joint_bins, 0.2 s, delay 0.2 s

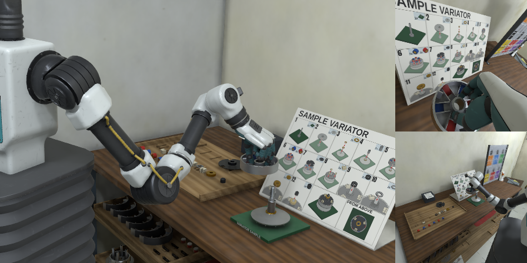R joints 24 22 103 -10 -103 68, 496 -430 163, 20 7 -98, 30 -96 0, 14, tips 14 27 124, 15 67 125, 7 45 62, -10 43 56, -22 42 51. Torso joints 398. Base. Camera -882 -1097 761, 80 51 -32, 55 -83 4

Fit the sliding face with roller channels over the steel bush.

114 152 133 150 131 148 0 128 128 128 128 128 128 128 128 128 128 128 128 128 128 128 128 128 128 128
